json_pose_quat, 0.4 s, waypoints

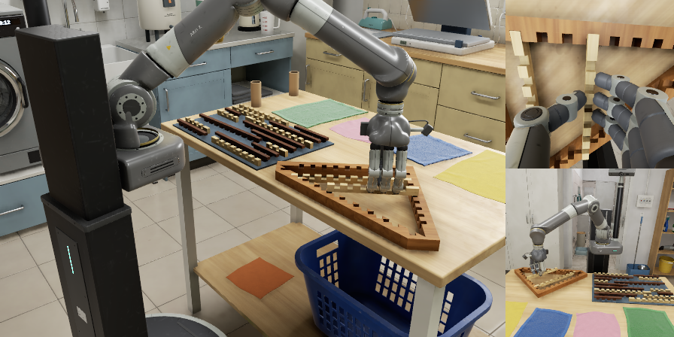R 432 -508 63, -7 -5 -100, -81 -59 8, 8, tips 0 -17 176, 30 15 178, 0 14 178, -30 14 179. Base. Camera -572 -1050 612, 65 64 -42, 70 -72 -2
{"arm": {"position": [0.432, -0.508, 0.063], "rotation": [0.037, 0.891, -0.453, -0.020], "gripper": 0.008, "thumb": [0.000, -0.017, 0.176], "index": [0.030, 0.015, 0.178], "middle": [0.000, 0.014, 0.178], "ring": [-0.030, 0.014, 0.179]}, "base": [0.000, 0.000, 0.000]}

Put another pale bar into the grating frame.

{"arm": {"position": [0.430, -0.507, 0.060], "rotation": [0.032, 0.893, -0.449, -0.023], "gripper": 0.000, "thumb": [0.000, -0.003, 0.170], "index": [0.030, 0.007, 0.175], "middle": [0.000, 0.006, 0.175], "ring": [-0.030, 0.006, 0.176]}}
